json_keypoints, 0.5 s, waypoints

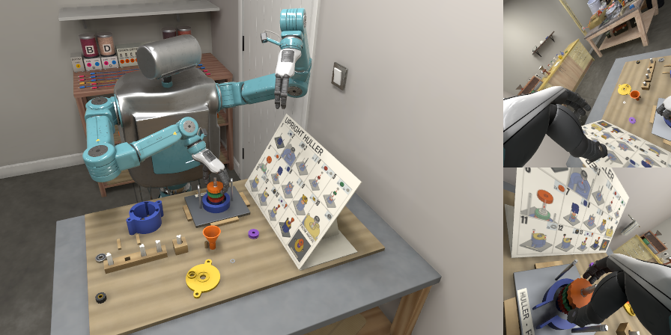R 421 75 113, 0 0 -100, 85 53 0, 63, tips 15 7 125, 24 85 126, 6 86 126. L 520 262 449, 0 1 -100, -86 50 0, 68, tips 15 -5 124, 23 -88 126, 7 -88 125. Base. Camera 1429 -210 881, -77 32 -55, 38 93 1
{"right": {"points": [420.9, 75.3, 233.3, 386.0, 53.3, 113.2, 456.8, 97.1, 113.5], "thumb": [15.3, 7.4, 124.7], "index": [24.2, 85.5, 125.7], "middle": [6.1, 85.8, 125.5]}, "left": {"points": [520.6, 261.2, 569.1, 482.3, 283.9, 449.3, 558.3, 239.8, 448.9], "thumb": [15.0, -5.1, 124.4], "index": [23.5, -88.1, 125.7], "middle": [6.6, -87.9, 125.5]}, "base": [0.0, 0.0, 0.000]}

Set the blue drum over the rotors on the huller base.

{"right": {"points": [421.5, 72.2, 245.2, 384.5, 48.9, 125.1, 459.5, 95.2, 125.4], "thumb": [15.4, 4.3, 124.6], "index": [24.2, 88.0, 125.6], "middle": [6.1, 88.4, 125.5]}, "left": {"points": [520.5, 261.2, 569.2, 482.2, 284.0, 449.4, 558.4, 239.7, 449.0], "thumb": [15.0, -5.3, 124.4], "index": [23.4, -87.9, 125.7], "middle": [6.6, -87.2, 125.5]}, "base": [0.0, -0.2, 0.000]}
